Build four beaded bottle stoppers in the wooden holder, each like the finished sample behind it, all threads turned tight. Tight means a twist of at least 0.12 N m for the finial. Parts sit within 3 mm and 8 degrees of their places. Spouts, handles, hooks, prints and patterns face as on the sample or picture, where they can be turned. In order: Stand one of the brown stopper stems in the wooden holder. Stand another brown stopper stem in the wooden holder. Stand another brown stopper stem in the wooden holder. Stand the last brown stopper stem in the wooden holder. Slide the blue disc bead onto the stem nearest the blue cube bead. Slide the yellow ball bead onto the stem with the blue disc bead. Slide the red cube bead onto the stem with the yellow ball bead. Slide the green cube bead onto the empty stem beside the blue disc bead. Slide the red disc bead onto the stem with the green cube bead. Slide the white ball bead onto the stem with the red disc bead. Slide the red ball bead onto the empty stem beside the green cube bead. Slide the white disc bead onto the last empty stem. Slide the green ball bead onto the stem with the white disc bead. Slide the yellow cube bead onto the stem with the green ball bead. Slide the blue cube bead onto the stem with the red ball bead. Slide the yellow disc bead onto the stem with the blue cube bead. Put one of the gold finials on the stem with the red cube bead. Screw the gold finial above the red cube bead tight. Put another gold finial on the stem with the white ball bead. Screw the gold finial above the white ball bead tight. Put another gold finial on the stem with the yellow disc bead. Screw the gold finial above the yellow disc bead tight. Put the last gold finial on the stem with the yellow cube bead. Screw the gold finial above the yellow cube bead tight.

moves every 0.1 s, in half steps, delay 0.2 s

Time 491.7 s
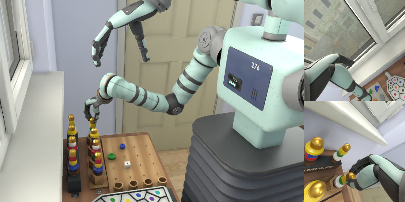C526 R452644489500600500423500564015t512525604i520552605m506553605e532629504 L488543381500600500593500537081t513510603i518411604m503410605e565509339

Rt501509497i500497499m499494497
R502498499500498500500t500503499i500499500m500498499
R502496499500494500500t500499500i500501500m500501500
R504496501500486500500t500499500i500502500
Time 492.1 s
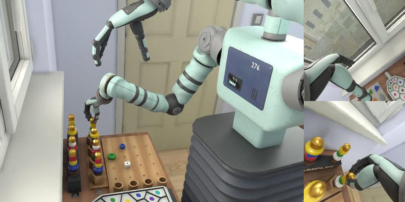C526 R452644489500600500423500563015t512525604i520552605m506553605e532629504 L488543382500600500593500537081t513510603i518411604m503410605e565509339

R502496501500466500500t500499500i500502500m500502500
R502496501500446500500t500498500i500503500m500502500
R502498501499422498500t500497500i500503500m500504500e501472608
R502498501499402498500m500503500
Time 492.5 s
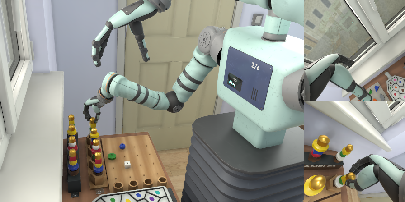C526 R452644489500600501412500548019t512523604i520554605m506555605e533628509 L488543382500600500593500537081t513510603i518411604m503410605e565509339

R503498503498394499500i500502500
R502496501498392499500
R502494501498392501500t500499500i500502500e482442568
R501496502498392501500
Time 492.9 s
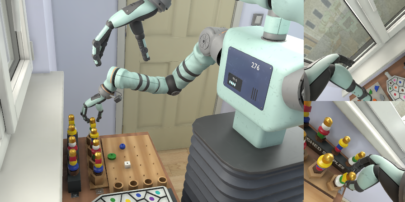C526 R452644489501600501406501466025t512520604i520557605m506559605e532616538 L488543382500600500593500537081t513510603i518411604m503410605e565509339

R500496500498392499500e457458516
R500494500498394499500
R500494500496392499500e437472474
R500494500498392499500
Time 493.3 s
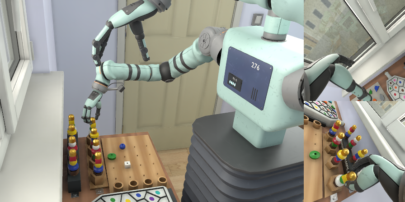C526 R452644489501600502451502413026t512520604i520559605m506559605e527608543 L488543382500600500593500537081t513510603i518411604m503410605e565509339

R501494498498392501500
R501494498500392500500
R501494498500392500500
R501494498500396500500
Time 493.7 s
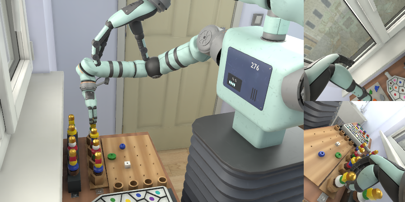C526 R452644489500600500540500408026t512520604i520559605m506559605e508600533 L488543382500600500593500537081t513510603i518411604m503410605e565509339

R501494498500416500500
R501494498502438499500
R502494499502466499500
hold
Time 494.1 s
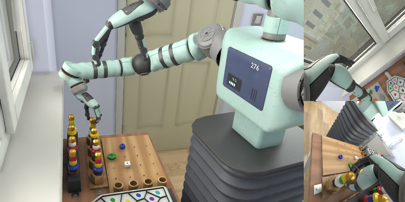C526 R451644489501600500587499451026t512520604i520559605m506559605e497593521 L488543382500600500593500537081t513510603i518411604m503410605e565509339

hold
hold
Rt500502500i500499500m500498500
Rt500505500i500497500m500495500
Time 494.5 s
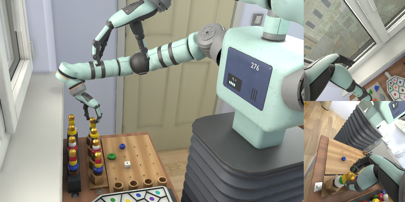C526 R451644489501600500589499455026t512520604i520559605m506559605e497592520 L488543382500600500593500537081t513510603i518411604m503410605e565509339

hold
Rt500504500i500497500m500496500
Rt500503500i500497500m499500500
Rt500499500i500497501
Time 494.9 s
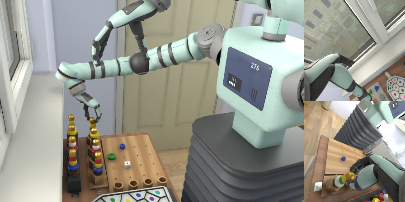C526 R451644489501600500589499455019t512524604i520556605m506555605e497592519 L488543382500600500593500537081t513510603i518411604m503410605e565509339

Rt501503499i499500500m500497499
Rt501511497i499497499m500493498
Rt502515496i499496498m500492497
Rt501513496i500495498
R504496499501502502500t501513496i500494498m499492497
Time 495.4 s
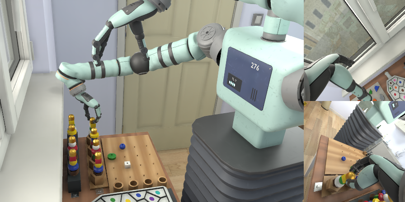C526 R451644489501600500589499454016t513525604i519555605m505554605e497592519 L488543382500600500593500537081t513510603i518411604m503410605e565509339

R504496499501514502500
R504496499500530500500t500512496i499495499
R504498501500548500500
R502498501500564500500e533528534
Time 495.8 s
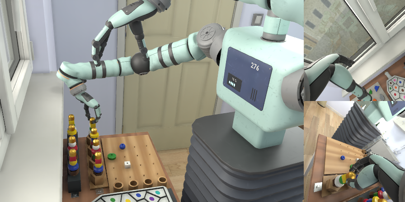C526 R451644489500600501585500448015t513526604i520554604m505554605e497593521 L488543382500600500593500537081t513510603i518411604m503410605e565509339

R502498501500582500500t501513496
R504498499500596500500t501515495i499494498m500491497
R504498501500602500500t501517494i499493498m500490496
R504498501501604502500t501518494e573534552
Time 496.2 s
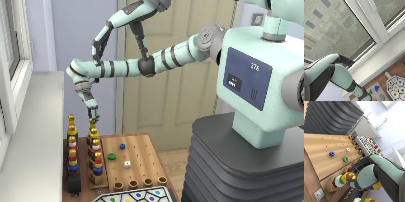C526 R451644489501600501546501411015t513526604i520554605m505554605e505598529 L488543382500600500593500537081t513510603i518411604m503410605e565509339

R504498499499604502500
R504498499498602501500
R504498499500602500500e555526520
R503498497501602502500
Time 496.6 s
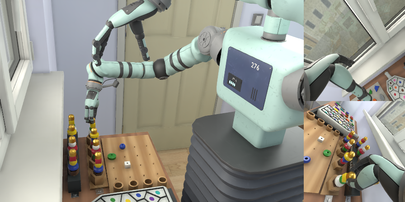C526 R452644489501600501468501405015t513526604i520553605m505554605e520605542 L488543382500600500593500537081t513510603i518411604m503410605e565509339

R503498497501602502500t501516494e535540484
R503498497501602502500
R503498497501604502500
R503498497500604500500e504558412
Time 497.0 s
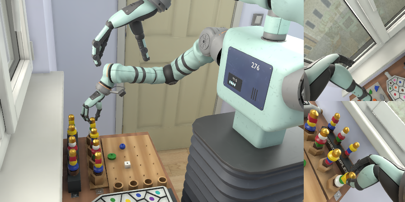C526 R452644489501600500411501455015t513526604i520553605m505553605e530611543 L488543382500600500593500537081t513510603i518411604m503410605e565509339

R501498498502604499500t500515495i499494498m500491496
R501498498504600499500
R503498495504582499500
R505498495504558499500
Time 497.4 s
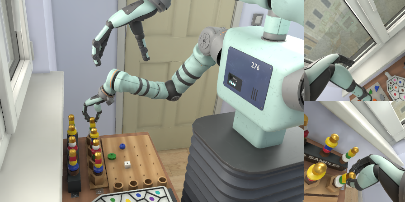C526 R452644489500600499405501532015t512526604i520553605m505554605e532623526 L488543382500600500593500537081t513510603i518411604m503410605e565509339

R505498496504532499500
hold
Rt501511497i500497500m500493498
R502498499500500500500
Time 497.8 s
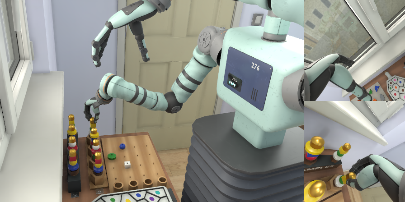C526 R452644489500600500423500564015t512526604i519553604m505554605e531628507 L488543381500600500593500537081t513510603i518411604m503410605e565509339

Ri500497499
Rt501511497
Rt501508498i499498499m500495498
R502498499500498500500t500503499i500499500m500498499
Rt500499500i500501501m500501500
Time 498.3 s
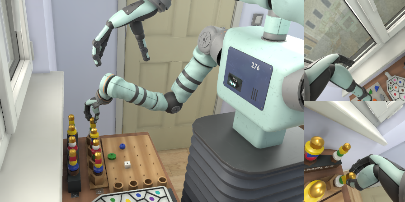C526 R452644489500600500423500564015t512526604i520553605m506554605e531628507 L488543382500600500593500537081t513510603i518411604m503410605e565509339

R502498501500494500500t500499500i500501500m500501500
R502498501500484500500t500498500i500502500m500502500
R502498499500466500500t500498500i500503500m500502500
R502496501500448500500t500496500i500504500m500504500e500480581
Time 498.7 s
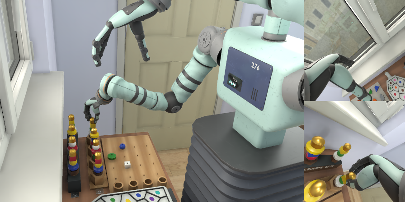C526 R452644489500600500422500562018t512524604i520555605m506555605e531628508 L488543382500600500593500537081t513510603i518411604m503410605e565509339

R503496503498424501500i500502500
R502496501498402501500i500501500m500502500
R502496501498394501500
R502496501498392499500t501499500i500501500
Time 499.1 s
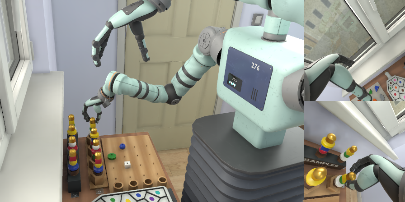C526 R452644489500600501404500527025t512521604i520558605m506559605e532624524 L488543382500600500593500537081t513510603i518411604m503410605e565509339

R501494502498392499500e482440561
R501494502498392501500
R500494500498392501500e460460511
R500494500498392501500
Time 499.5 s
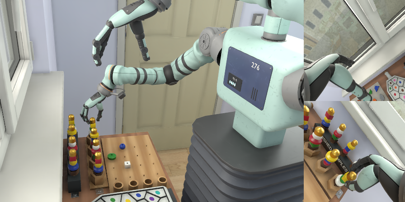C526 R452644489501600501415502448027t513520604i520559605m506559605e530610544 L488543382500600500593500537081t513510603i518411604m503410605e565509339

R500494500498394499500
R499494498498392499500e428478452
R499494498498392501500
R501494498500392500500
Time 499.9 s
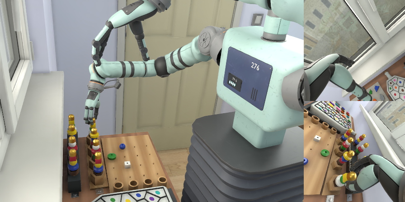C526 R452644489500600501479501402027t513520604i520559605m506559605e519602543 L488543382500600500593500537081t513510603i518411604m503410605e565509339

R501494498502392499500
R501494498500396500500
R501494498500414500500
R502494499502438499500
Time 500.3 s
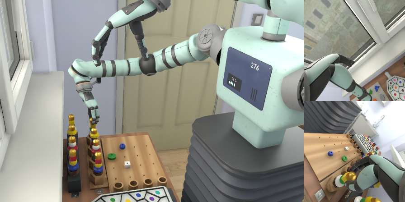C526 R452644489500600500558500418027t513520604i520559605m506559605e504596530 L488543382500600500593500537081t513510603i518411604m503410605e565509339

R502494499502466499500
hold
hold
R504496499
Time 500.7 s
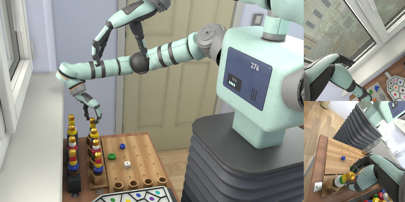C526 R451644489501600500589499455027t513520604i520559605m506559605e496592520 L488543382500600500593500537081t513510603i518411604m503410605e565509339

hold
Rt500502500i500498500m500497500
Rt500504500i500496500m500494500
Ri500496500
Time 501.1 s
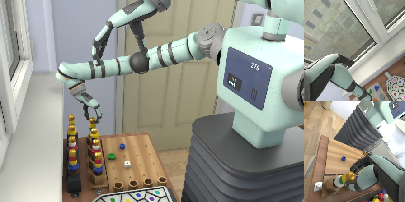C526 R451644489501600500589499455027t513520604i520559605m506559605e496592520 L488543382500600500593500537081t513510603i518411604m503410605e565509339

Rt500504500i500495500m500496500
Rt500504500
Rt500505499m500496499
Rt501510497i499496498m499494497
Rt501513496i499495498m499493497
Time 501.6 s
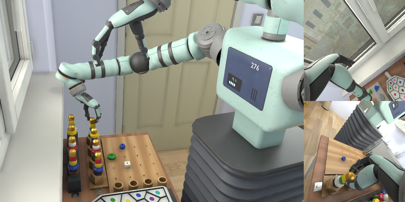C526 R451644489501600500589499455018t513524604i520554605m506554606e496592520 L488543382500600500593500537081t513510603i518411604m503410605e565509339

R504496499501502502500t501511496
R504496499501514502500t501513496i499493498m500492497
R502496499500530500500
R502496501500550500500
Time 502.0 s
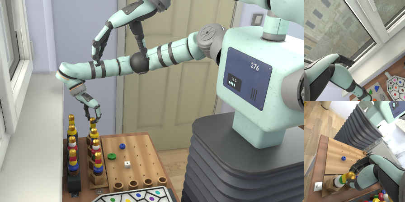C526 R451644489500600500588500453015t513525604i520554605m505553605e497592520 L488543382500600500593500537081t513510603i518411604m503410605e565509339

R504496501500566500500
R504496501500582500500e548530551
R504496501500596500500t501516495i499492498m499492497
R504498501500602500500t501518494m499491496
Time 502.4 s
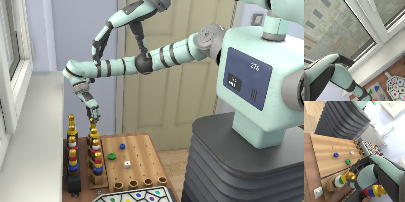C526 R451644489501600501554500416015t513525604i520553605m505552605e504596530 L488543382500600500593500537081t513510603i518411604m503410605e565509339

R504498501501604502500i498491497
R504498499501604502500e570526549
R504498499499604502500t502517495m500491497
R502498499499604502500t502516495i499492498m500492497e553520526
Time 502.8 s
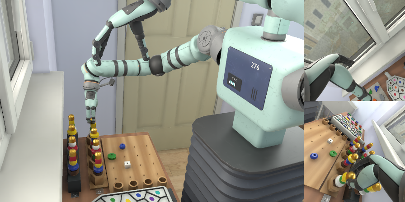C526 R452644489501600501479502402014t512526604i520553605m505552605e519602543 L488543382500600500593500537081t513510603i518411604m503410605e565509339

R504498499500602500500e542526509
R503498497500604500500t502514495i499493498m500493497
R503498497501604502500t502512496i499494498e522548467
R503498497501604502500t502511497i499495498m500494498
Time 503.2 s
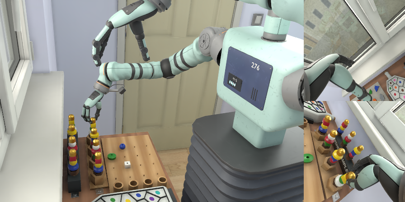C526 R452644489501600501421502438015t512525604i520553605m505552605e527606547 L488543382500600500593500537081t513510603i518411604m503410605e565509339

R503498497501604502500t501511497m500495498
R501498498502604501500
R501498498502602499500t501513496i500494498m500494497
R503496497502582499500t501514496
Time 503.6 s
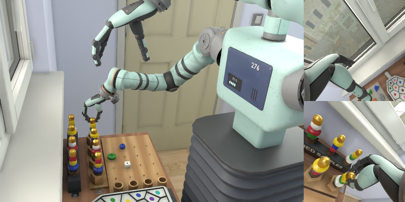C526 R452644489500600499401501512015t513525604i519553605m505552605e530617536 L488543382500600500593500537081t513510603i518411604m503410605e565509339

R503496497504560501500m500493498
R503498497504532501500t502515495i499493498m500493497
R504498499502510499500
Rt502512497i498495499m500494498
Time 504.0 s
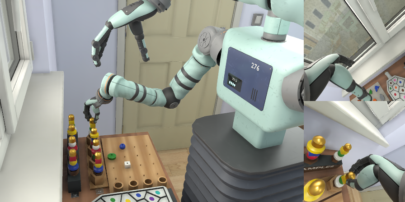C526 R452644489500600500422500562015t512525604i520553605m505552605e530626514 L488543382500600500593500537081t513510603i518411604m503410605e565509339

Rt501509497i499496499m499495498
Rt501509498
Rt501507498i499496499m500496499
Rt500502500i500499500m501499500
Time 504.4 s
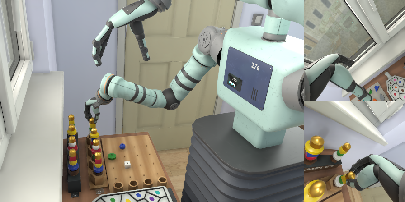C526 R452644489500600500423500564015t513525604i520554605m505552605e529627511 L488543382500600500593500537081t513510603i518411604m503410605e565509339

R502498499500498500500t500499500i500501500m501501500
R502498499500494500500i500501500m500501500
R502498499500486500500t500499500i500502500m500502500
R502498499500466500500t500498500i500503500m500503500
R502496501500446500500t500496500i500504500m500504500
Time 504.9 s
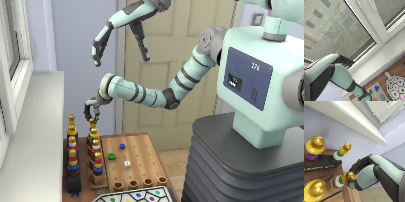C526 R452644489500600500421500561018t513523604i520555605m506554605e529626514 L488543382500600500593500537081t513510603i518411604m503410605e565509339

R503496503498422501500t500497500i500502500
R502496501498402501500i500501500m500503500
R504496501498394501500
R502496501498392499500i500501500
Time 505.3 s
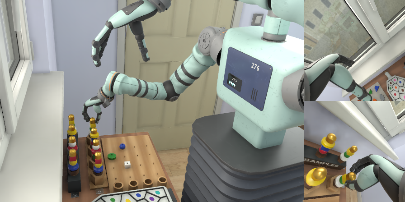C526 R452644489500600501401500517025t513520604i520558605m506557606e530618534 L488543382500600500593500537081t513510603i518411604m503410605e565509339

R501494502498392499500
R501494502498392501500e474446534
R500494500498394501500
R499494498498392501500e451476483
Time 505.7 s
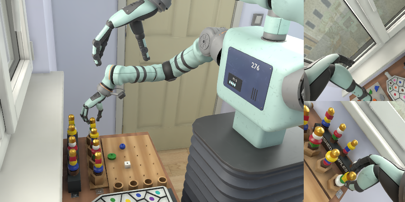C526 R452645489501600501415502448026t513520604i520559605m506559606e528606547 L488543382500600500593500537081t513510603i518411604m503410605e565509339

R500494500498392499500
R501494498498392499500
R501494498498392501500
R501494498500392500500
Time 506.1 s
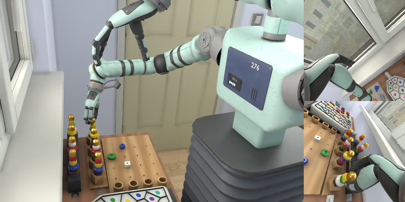C526 R452645490500600501480501402027t513520604i520559605m506559606e519600545 L488543382500600500593500537081t513510603i518411604m503410605e565509339

R501494498502392499500
R501494498502398499500
R501494498502416499500
R502494499502438499500
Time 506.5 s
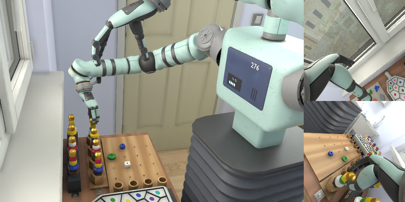C526 R452644489500600500566500425027t513520604i520559605m506559606e500593527 L488543382500600500593500537081t513510603i518411604m503410605e565509339

R502496499502466499500
R504496499
hold
hold
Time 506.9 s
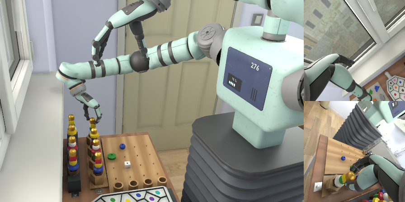C526 R451644489501600500589499454027t513520604i520559605m506559606e496591520 L488543382500600500593500537081t513510603i518411604m503410605e565509339

Rt500503500i500498500m500497500
Rt500505500i500495500m500494500
hold
Rt500504500i500495500
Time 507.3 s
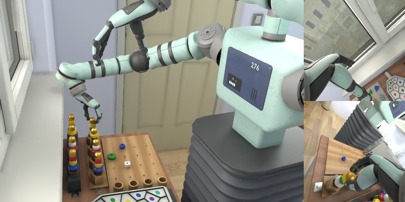C526 R451644489501600500589500455026t513520604i520559605m506559606e496591520 L488543382500600500593500537081t513510603i518411604m503410605e565509339

Rt500504499i500499500m499497499
Rt501509498i499497499m499496498
R502496499500502500500t501512496i499496498m499494497
R502496499500514500500t501512496i499495498
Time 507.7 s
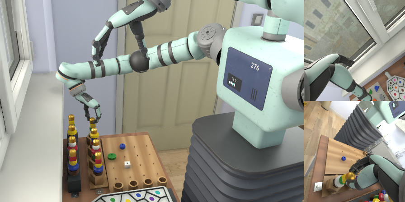C526 R451644489501600500589500455017t513524604i520555605m505554606e496591520 L488543382500600500593500537081t513510603i518411604m503410605e565509339

R504496499501530502500t501513496i499493498m500493497
R504496499501548502500i499492498
R504496501500564500500t501513496m500492497e532524539
R504496501498582501500t502515495i499491498
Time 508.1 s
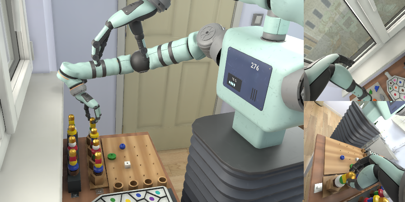C526 R451644489500600501580500441015t513526604i520554605m505553605e499592525 L488543382500600500593500537081t513510603i518411604m503410605e565509339

R504498499498596501500t502518494m500491497
R502496501500602500500i498491497
R504496501501604502500t502517494
R504498499501604502500t502515495i498492498m499492497
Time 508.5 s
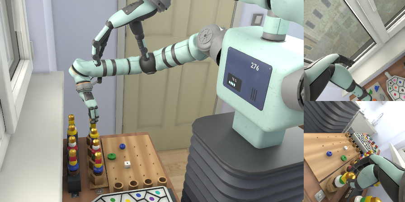C526 R452644489501600501537500407015t512526604i521554605m505553605e508597535 L488543382500600500593500537081t513510603i518411604m503410605e565509339

R504498499500604500500t502513496i499493498m499493497e560514541
R504498499498602501500
R504498499501602502500t502511497i499494498m500494498e539520514
R503498497501602502500
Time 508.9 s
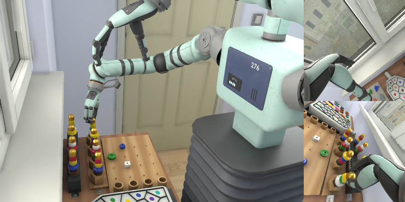C526 R452644489501600501459502409015t512526604i520554605m505553605e522600547 L488543382500600500593500537081t513510603i518411604m503410605e565509339

R503498497501604502500e520550469
R503498497501604502500m500495498
R501498498502604501500
R501498498502604499500
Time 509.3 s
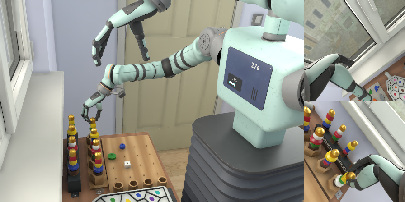C526 R452644489501600500404501473015t512526604i520554605m505553605e529610543 L488543382500600500593500537081t513510603i518411604m503410605e565509339

R503498497502600499500
R503498497504582501500
R503498495504558501500
R503498497502532499500
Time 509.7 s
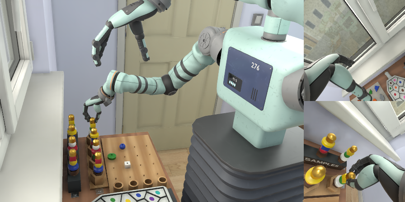C526 R452644489500600499412501547015t512526604i520554605m505553605e528623522 L488543382500600500593500537081t513510603i518411604m503410605e565509339

hold
R504498499
hold
Rt501508498i499496499m500496499
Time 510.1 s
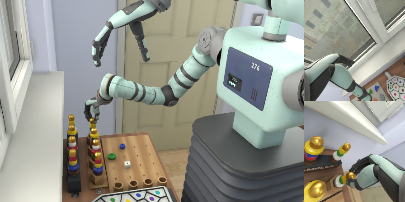C526 R452644489500600500423500564015t512526604i520554605m505553605e528625515 L488543382500600500593500537081t513510603i518411604m503410605e565509339

Rt500503500i500499500m500499500
R502498499502498499500t500499500i500501500m500501500
R502498499500492500500t500499500i500501500m500501500
R502498499500486500500t500498500i500502500m500502500
R502498499500468500500t500498500i500502500m500503500
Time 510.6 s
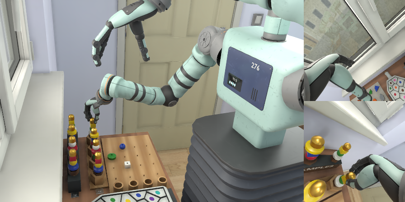C526 R452644489500600501423500563017t512525605i520555605m505553606e528625515 L488543382500600500593500537081t513510603i518411604m503410605e565509339

R502496501500446500500t500496500i500504500m500504500
R503496503500422500500i500503500m500504500
R502496501498402499500i500501500
R502496501498394499500
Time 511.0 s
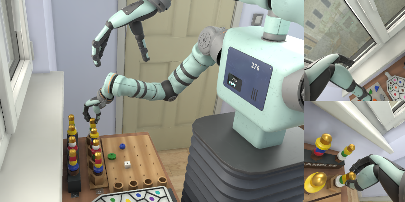C526 R452644489500600501409500542022t512522605i520557605m505556605e528621525 L488543382500600500593500537081t513510603i518411604m503410605e565509339

R502494501498392501500
R502494499498390501500t501500500
R500494500498392499500i500501500e475444530
R499494502498394499500
